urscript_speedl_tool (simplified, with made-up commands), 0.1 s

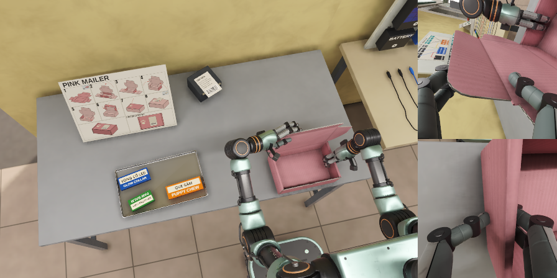R 529 1355 445, -24 97 -8, -95 -25 -21, 2, tips 0 -3 139, 12 16 145, -12 16 147. L 313 1129 479, 89 27 35, -20 95 -23, 59, tips 0 38 146, 12 -38 147, -12 -38 147. Base. Camera 2185, 1 93 38, 100 -1 0

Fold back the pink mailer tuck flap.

right: speedl(in_tool([0.000, 0.000, 0.000, 0.00, 0.00, 0.00]), a=5)
right: rq_move(254)
right: set_thumb([0.000, 0.000, 0.000])
right: set_index([0.000, 0.000, 0.000])
right: set_middle([0.000, 0.000, 0.000])
left: speedl(in_tool([0.026, 0.013, -0.004, 0.09, -0.34, 0.61]), a=5)
left: rq_move(136)
left: set_thumb([0.000, 0.000, 0.000])
left: set_index([0.000, 0.000, 0.000])
left: set_middle([0.000, 0.000, 0.000])
set_base([0.000, 0.000, 0.00])
